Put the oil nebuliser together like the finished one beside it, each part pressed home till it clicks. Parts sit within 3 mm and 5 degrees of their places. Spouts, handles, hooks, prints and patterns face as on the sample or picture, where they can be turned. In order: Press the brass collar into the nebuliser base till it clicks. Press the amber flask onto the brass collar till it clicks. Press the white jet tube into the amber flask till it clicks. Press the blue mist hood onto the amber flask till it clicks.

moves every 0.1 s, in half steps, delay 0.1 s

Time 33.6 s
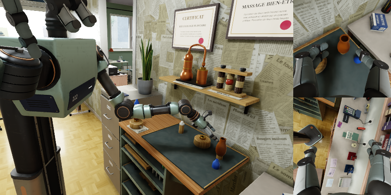C519 R467499309543590508575470441126t500425646i512574647m488574647e400503269 L597621450576565496494500400071t500544646i512457647m488457647e474589459

L499508499499500499500
hold
hold
hold
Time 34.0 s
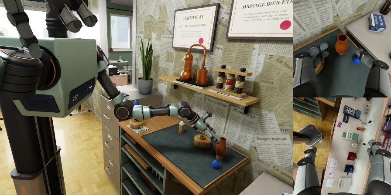C519 R468499309543590508575470441126t500425646i512574647m488574647e400503269 L597621450576564495494500400071t500544646i512457647m488457647e474589458

hold
hold
L507514502
L518528499
L530540499
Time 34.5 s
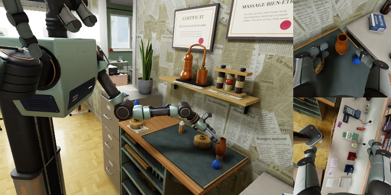C519 R467499309543590508575470441126t500425646i512574647m488574647e401503269 L599624450576565495494500400071t500544646i512457647m488457647e476588458

L535548499
L531546500
L524536499t500496500i500504500m500504500
L518526499i500503500m500503500
